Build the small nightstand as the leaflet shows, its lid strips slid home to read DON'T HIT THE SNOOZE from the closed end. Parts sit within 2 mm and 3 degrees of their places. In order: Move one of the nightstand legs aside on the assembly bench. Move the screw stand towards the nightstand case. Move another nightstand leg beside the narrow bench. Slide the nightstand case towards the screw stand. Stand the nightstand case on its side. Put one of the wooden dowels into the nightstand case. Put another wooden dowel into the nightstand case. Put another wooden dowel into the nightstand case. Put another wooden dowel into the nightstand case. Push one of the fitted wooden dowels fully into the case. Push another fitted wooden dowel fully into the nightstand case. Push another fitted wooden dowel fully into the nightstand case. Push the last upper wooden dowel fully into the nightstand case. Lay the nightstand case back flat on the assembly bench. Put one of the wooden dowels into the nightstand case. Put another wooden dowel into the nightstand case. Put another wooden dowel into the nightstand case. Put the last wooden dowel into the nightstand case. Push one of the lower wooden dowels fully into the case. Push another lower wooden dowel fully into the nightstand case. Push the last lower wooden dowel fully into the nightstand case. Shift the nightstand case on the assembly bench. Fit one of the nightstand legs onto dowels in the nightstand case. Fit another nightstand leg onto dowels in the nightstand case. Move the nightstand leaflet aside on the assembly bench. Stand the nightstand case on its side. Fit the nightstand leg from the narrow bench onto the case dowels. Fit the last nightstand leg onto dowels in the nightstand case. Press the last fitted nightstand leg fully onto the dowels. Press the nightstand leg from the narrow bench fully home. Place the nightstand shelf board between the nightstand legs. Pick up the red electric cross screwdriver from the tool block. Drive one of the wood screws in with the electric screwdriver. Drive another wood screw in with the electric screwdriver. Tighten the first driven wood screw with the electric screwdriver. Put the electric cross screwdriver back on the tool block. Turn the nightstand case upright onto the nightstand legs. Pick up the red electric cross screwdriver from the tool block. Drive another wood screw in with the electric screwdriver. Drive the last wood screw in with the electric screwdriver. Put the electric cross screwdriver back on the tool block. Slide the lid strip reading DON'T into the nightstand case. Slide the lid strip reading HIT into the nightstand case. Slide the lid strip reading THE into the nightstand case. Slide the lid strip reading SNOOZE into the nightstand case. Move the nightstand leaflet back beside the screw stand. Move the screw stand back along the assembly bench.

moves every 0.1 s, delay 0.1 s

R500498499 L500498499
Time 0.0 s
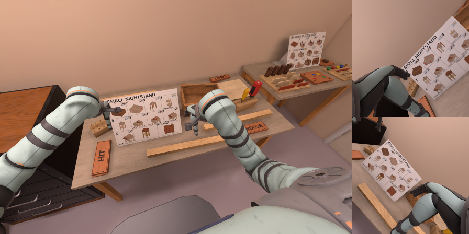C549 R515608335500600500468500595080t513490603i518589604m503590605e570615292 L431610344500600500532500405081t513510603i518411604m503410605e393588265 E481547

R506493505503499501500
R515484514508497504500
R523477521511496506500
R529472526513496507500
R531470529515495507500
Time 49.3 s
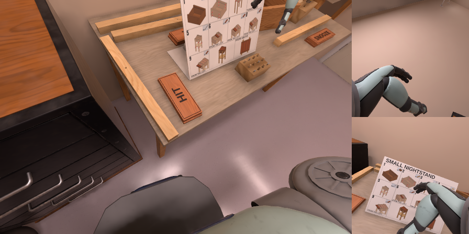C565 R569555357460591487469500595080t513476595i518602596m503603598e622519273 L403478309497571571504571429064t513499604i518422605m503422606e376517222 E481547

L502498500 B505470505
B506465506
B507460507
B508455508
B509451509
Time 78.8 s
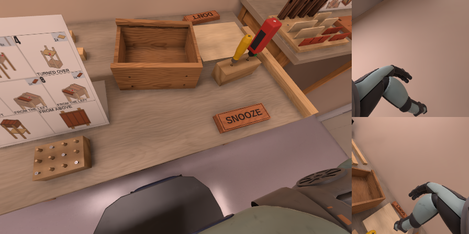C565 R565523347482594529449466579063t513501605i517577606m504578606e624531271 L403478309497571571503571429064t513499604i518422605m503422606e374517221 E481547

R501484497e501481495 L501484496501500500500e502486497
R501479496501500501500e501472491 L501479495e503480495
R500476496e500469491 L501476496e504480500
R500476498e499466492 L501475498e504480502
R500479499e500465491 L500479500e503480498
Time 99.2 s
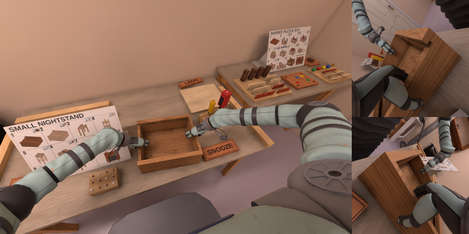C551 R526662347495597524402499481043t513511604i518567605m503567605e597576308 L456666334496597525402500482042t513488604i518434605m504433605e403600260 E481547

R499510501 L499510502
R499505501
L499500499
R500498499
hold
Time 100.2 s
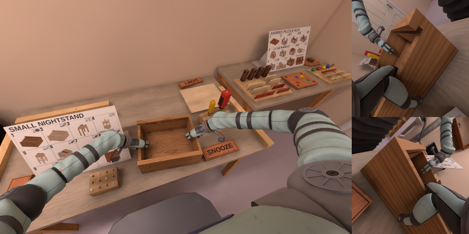C551 R526666348495597525402500481034t513516604i518562605m503563605e596579308 L455670335495597526402500482033t513484604i517439605m504438605e406601261 E481547

Rt500503500i500495500m500495500 Lt500496500i500506500m500505500
Rt500503500i500495500m500495500 Lt500496500i500506500m500505500
Rt500504500i500495500m500495500 Lt500496500i500506500m500505500
Ri500495500m500495500 Lt500496500i500506500m500505500
Rt500504500i500495500m500495500 Lt500496500i500506500m500505500
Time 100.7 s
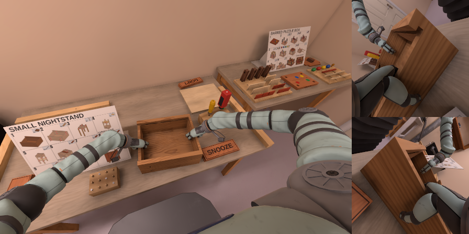C551 R526666348495597525402500481021t513521604i518555605m503555605e596579308 L455670335495597526402500482019t513478604i517448606m504446605e406601261 E481547

Rt500504500i500495500m500495500 Lt500496500i500506500m500505500
Rt500504500i499500500m500499500 Lt499495500i500501499m500505500
Rt500504500 Lt499495500m500506500
Rt500504500i500501499 Lt500492498i500509497m500503498
Rt500504500 Lt503477490i499520492m500508495
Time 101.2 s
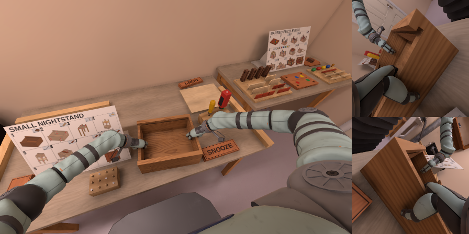C551 R526666348495597525402500481013t513527604i517553606m503553606e596579308 L455670335495597526402500482011t513474605i518450605m503451607e406601261 E481547

Rt500504500 Lt505464480i498528486m501513492
Rt500501500i500501500m500498499 Lt506462476i498530483m501514492
Rt501514494i499490497m501493497 Lt506462477i499530483m500515492
Rt503529485i499481492m501488494
Rt505537476i499475487m501484492
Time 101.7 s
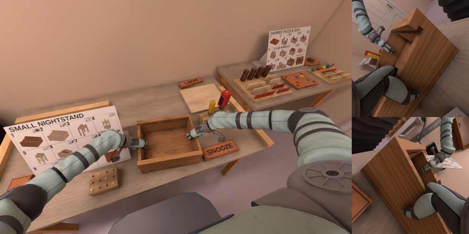C551 R526666348495597525402500481009t513530604i517552605m503552605e596579308 L455670335496597526402500482007t514472604i518453606m508452605e406601261 E481547

Ri499476488 Lt505461476
hold
Rt505535477
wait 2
R499482498 L499483498
R499466499 L499467498
R499459500e507471506 L500459499
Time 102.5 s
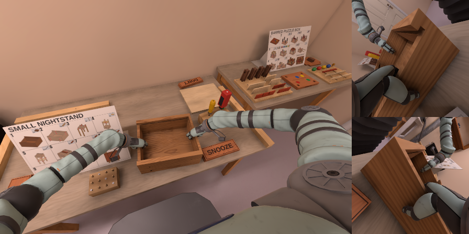C551 R526662347495597525402500481007t514532603i518552605m504552605e597578307 L455667334495597525402500482007t514473604i518453606m508452605e404600260 E481547

R500459497e506472505 L500460498
R500471497e504484502 L500472498t506461476m496515491
Re500497501
hold
L500495499
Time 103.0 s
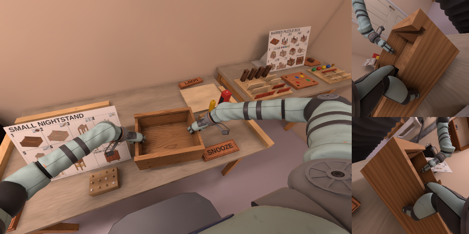C551 R526651348495597525402500481007t514532603i518552605m504552605e601567309 L455655335495597525402500482007t514473604i518453606m506452605e398594261 E481547

B499500500
B492497500
B480493499
B466488499
B455484499
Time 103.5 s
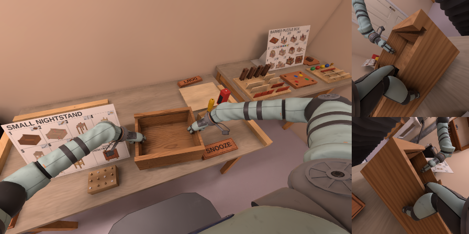C552 R527651346495597524402500481007t514532603i518552605m504552605e602567307 L457656333496597525402501482007t514473604i518453606m506452605e399594259 E481547

B448481498
B446481498
B449482498
B456484499
B466488499
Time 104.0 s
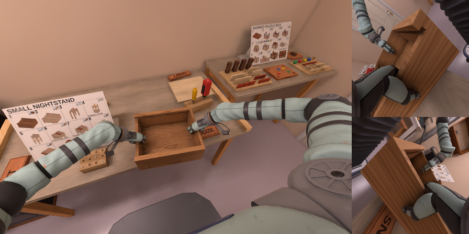C551 R525650348494597525402499481007t514532603i518552605m504552605e598568312 L455655335495596526402500482007t514473604i518453606m506452605e395594264 E481547

B479493499
hold
hold
hold
hold
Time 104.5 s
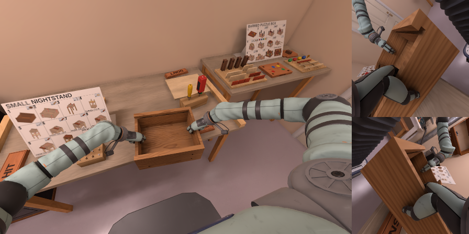C551 R525651348495597525402500481007t514532603i518552605m504552605e600568309 L455655335496597525402500482007t514473604i518453606m506452605e398594261 E481547

hold
hold
Lt507461475i497529483
hold
hold
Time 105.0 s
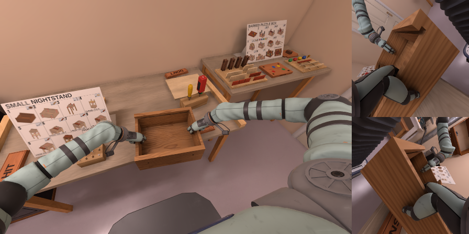C551 R526651348495597525402499481007t514532603i518552605m504552605e600567309 L455655335495597526402500482007t514473604i518453606m506452605e398594261 E481547

hold
R497494498506500501500 L497494498506500502500
R494494497512499503500t505534478i498475487m500484492 L494492497512499503500
R492494497515499504500 L492492496514498504500
R491493498516499504500 L491491497516499504500
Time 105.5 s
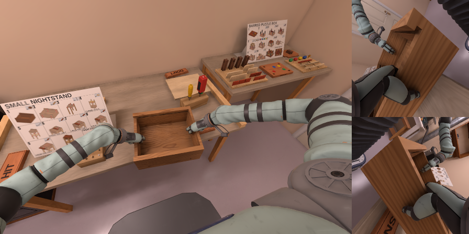C551 R524651348492593535402499480007t514532603i518551605m504552605e601567308 L454654335493593536402500481007t515473604i519453606m506452605e396595258 E481547

R490489499516499505500 L491488498516499504500
R490486499516499505500 L491485499516499505500
R491485499516499505500 L492483499516498505500
R492485499516499505500 L492482498516498504500
R491485499517499504500 L492483498516499504500
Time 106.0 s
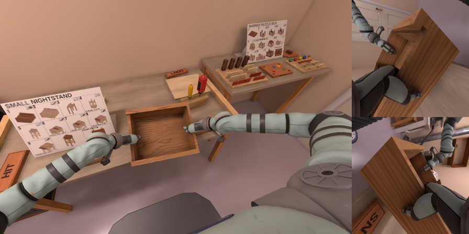C551 R519646350483578561403497477007t514531604i518551604m503551605e605576301 L449648336484577561402498478007t515473604i519453606m506453605e392599248 E481547

R491486500517499504500 L491485498516499504500
R491488501517499505500 L491486498517498504500
R490489501517499505500 L491488499517498505500
R491490501516499505500 L492490499516498505500
R491492500516499505500 L492490498516498504500
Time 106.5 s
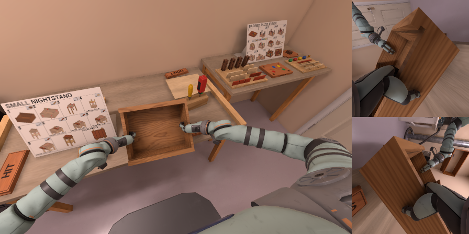C551 R514640352476554580404496474007t514531604i518551604m503551605e606591289 L444642338478554581403497476007t515473604i519453606m506453605e392606237 E481547

R491494500517500505500 L491492498516499504500
R491494501517500504500 L491493499517499504500
R491495501516499504500 L491495499517498505500
R491497502516499505500 L491497499516498505500
R491499502516499505500 L491498499516498504500
